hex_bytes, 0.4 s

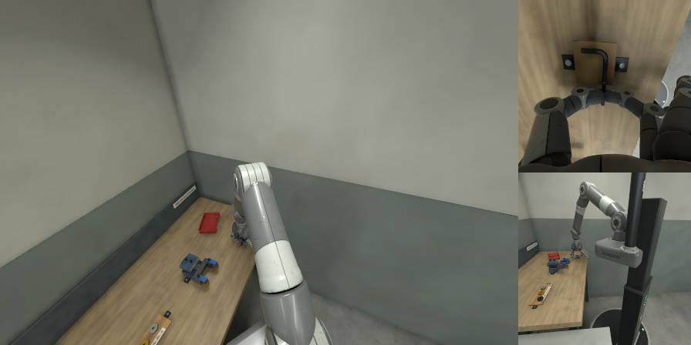R -95 920 616, 0 100 0, 93 0 -36, 0, tips 0 -13 157, 30 120 161, 0 8 160, -30 120 161. Base. Camera 937, 0 56 83, 100 0 0

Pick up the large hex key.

8017FF6F5800800800FF28008198038007B88348007EF7F78007B8834800800800
